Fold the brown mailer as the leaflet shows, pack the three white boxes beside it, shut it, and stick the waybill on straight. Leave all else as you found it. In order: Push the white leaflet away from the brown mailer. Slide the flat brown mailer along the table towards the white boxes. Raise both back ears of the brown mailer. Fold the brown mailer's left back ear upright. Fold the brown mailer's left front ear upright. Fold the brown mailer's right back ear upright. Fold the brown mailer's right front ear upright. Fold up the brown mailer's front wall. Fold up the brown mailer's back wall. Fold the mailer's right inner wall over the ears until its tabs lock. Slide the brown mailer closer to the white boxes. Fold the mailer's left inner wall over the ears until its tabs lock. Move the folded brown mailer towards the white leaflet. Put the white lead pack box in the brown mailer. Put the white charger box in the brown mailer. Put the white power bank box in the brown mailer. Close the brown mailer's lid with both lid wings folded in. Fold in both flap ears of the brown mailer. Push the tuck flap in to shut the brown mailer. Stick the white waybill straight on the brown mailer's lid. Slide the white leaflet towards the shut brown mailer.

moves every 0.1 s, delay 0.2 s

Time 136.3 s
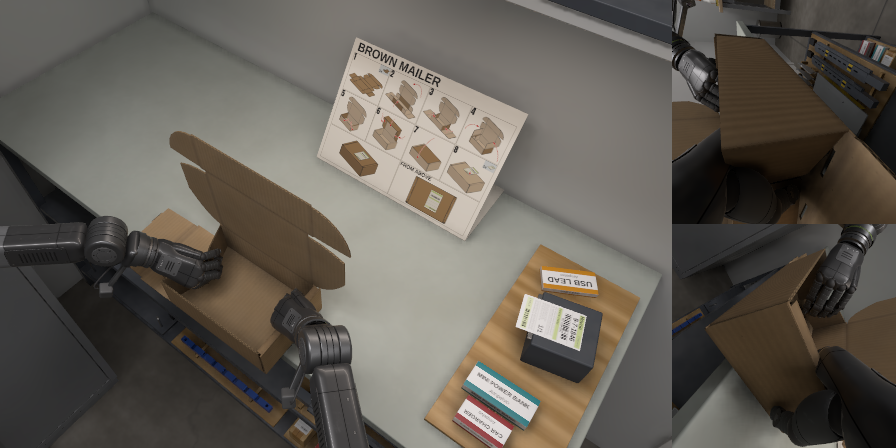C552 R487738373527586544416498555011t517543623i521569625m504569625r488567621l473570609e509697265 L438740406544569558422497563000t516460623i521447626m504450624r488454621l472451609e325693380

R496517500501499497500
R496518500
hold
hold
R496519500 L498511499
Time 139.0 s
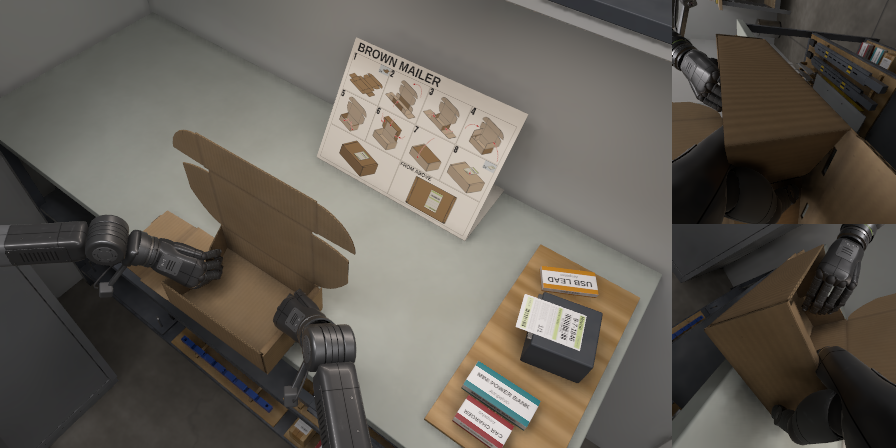C552 R488739373525588541417497556007t516545623i520567624m504567624r487567621l473568609e509697265 L438740405542571557421497562000t517460623i522447626m504450624r488454621l472451609e325693380

R531502473 L532501472
R532502473 L533501472500501501500
R532502473 L533501472
R532502473 L533501472
R532502473 L532501473500500500500
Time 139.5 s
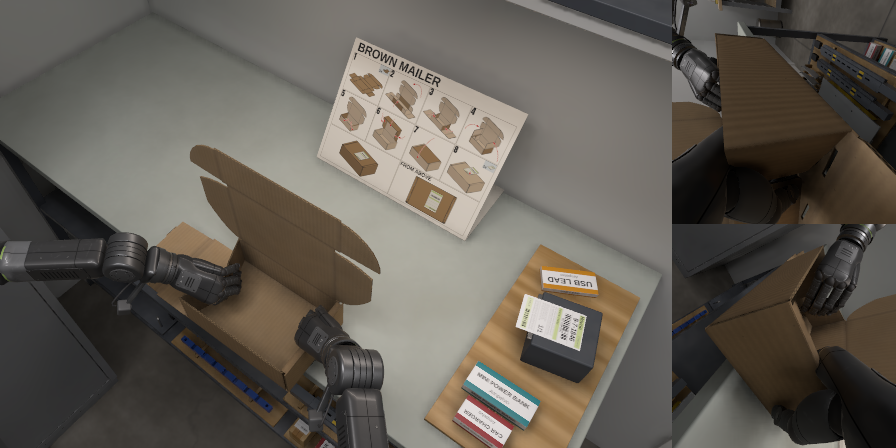C552 R500739363525586543417497556007t516545623i520567624m504567624r487567621l473568609e512696254 L450740395543570558421497562000t517460623i522447626m504450624r488454621l472451609e335702379

R532502473 L532501472
R531502474 L532501473
R527502478 L527501477
R520502483 L521501482
R511502490 L512501489
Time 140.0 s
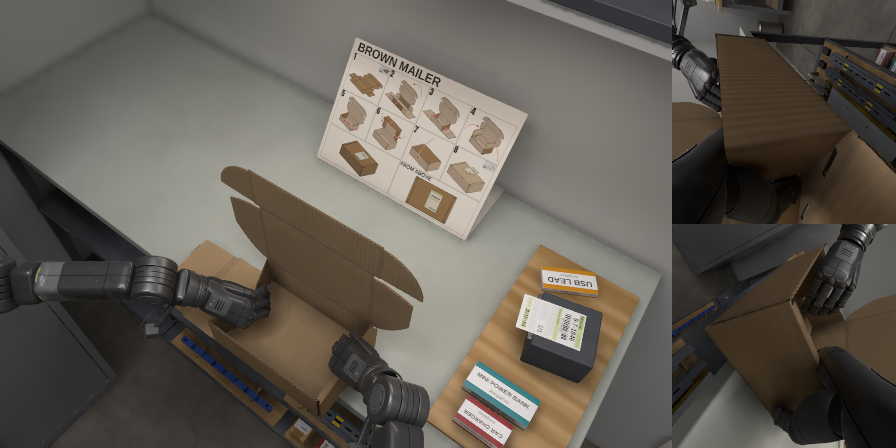C552 R515739351525587543417497556007t516545623i520567624m504567624r487567621l473568609e515693243 L465740383543570557422497562000t517460623i522447626m504450624r488454621l472451609e351710375

hold
hold
R500502500
Lt502469484i497523489r501503499
L500499500500500500500
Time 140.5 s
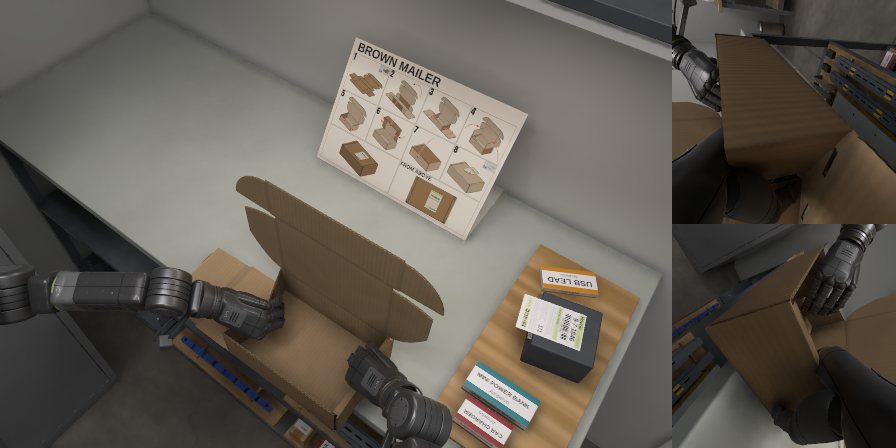C552 R520739346525587543417497556007t516545623i520567624m504567624r487567621l473568609e515692239 L471740379543570558422497562000t517460623i522447626m504450624r488454621l472451609e356712373

hold
hold
hold
L500499500
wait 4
R499500500t501516493i500494499m500496499r500498500 L500501499t500484493i498512495m500503498r500502499
R498498501t500501500i500499500m500499500r500499500 Lt500501500i500501500m500501500r500501500
R497496502t500499500i500501500m500501500r500501500l500501500 Li500499500m500499500r500499500l500499500
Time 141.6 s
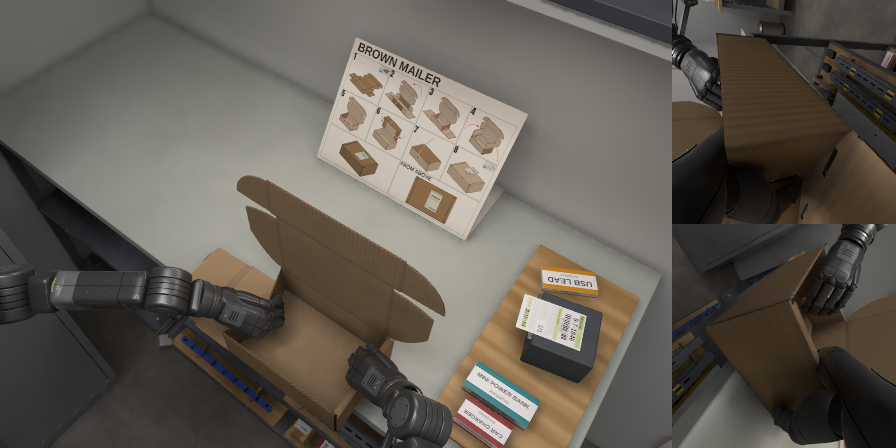C552 R520739346525587543417496556007t516545623i520567624m504567624r487567621l473568609e515692240 L471739379543570557421497562000t517460623i522447626m504450624r489454621l472451609e356712374

R497495502501499500500t500499500i500502500m500502500r500502500l500502500 L499498499t500501500i501499500m500498500r500498500l500498500
R494494499494498502500t500500499i500503500m500503500r500503500l500503500 L496487497t500501500i501495501m500497500r500497500l500497500
R491495496485497505500t500499499i500503500m500503500r500503500l500504500 L493475496t500500499i500495500m500497500r500496500l500496500
R490495495480496507500t499486500i500509501m500509501r500508500l500508500 L491466494t499507500i500486500m500490501r500486501l500487500
R490496495479496508500t499471500i500515501m500514501r500513500l500512500 L490466494t498515500i500485496m500486501r500482501l501485500
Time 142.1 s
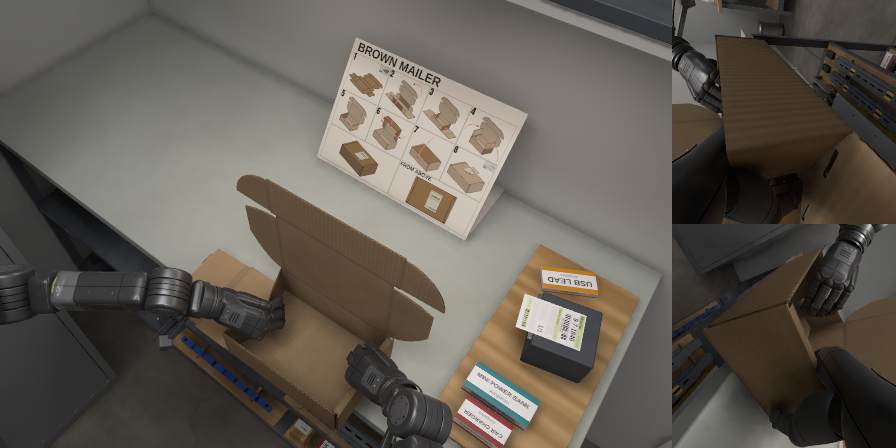C552 R520738346524588542416497555013t516541624i521569624m504569624r487569621l473570609e515692240 L471739378543570557422497562002t517465624i522447626m504448624r488452621l472450609e356712374

R491497495480497507500t499470501i500519501m500518501r500517500l500516500 L489467494499500500500t498518501i500482498m500485501r500481500l500479500
R491498495481497507500t500476500i500519500m500518500r500517500l500513499 L488470495496500500500t499514500i500486499m500485501l500485500
R492498495484497506500t500482501i500517500m500518500r500516500l500512497 L484474496493500501500t500506500r499489500l500489500
R493498497487498504500t500488500i500510500r500512500l500509496 L481478497489499501500t500501500i499498500m500494500
R495499499492499502500t500493500i500505500m501505500r500505500l499507497 L477484499484499501500
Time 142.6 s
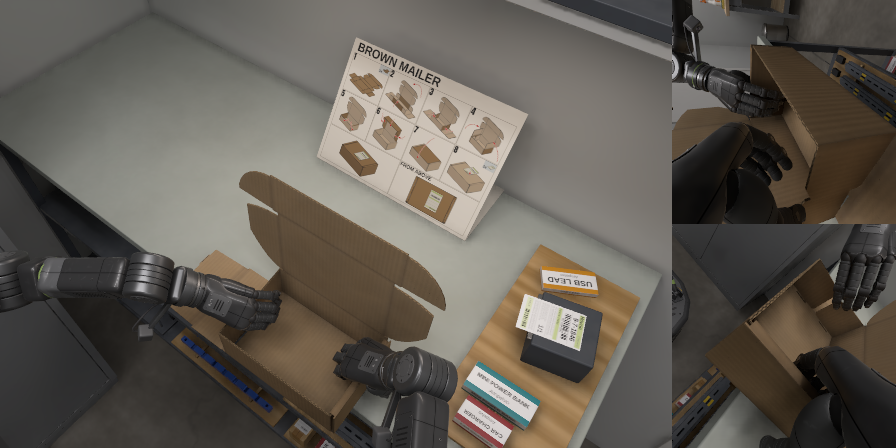C552 R515737343511599512413504549066t515510624i521591626m503590626r487588622l472589609e517688254 L467723375543571556422498562039t515482624i522426625m504430625r488430622l472426609e355707378

R496500500495499502500i500499500m501499500r501500500 L474488500480499501500t500499500l500499500
R497501500i500498500m500496500r500498500 L470492502477499502500
R497502501i500498500r500498500 L468495502475499502500
R497502502i501503499 L468496502473499502500
R497502502i501501498 L468497502473499501500
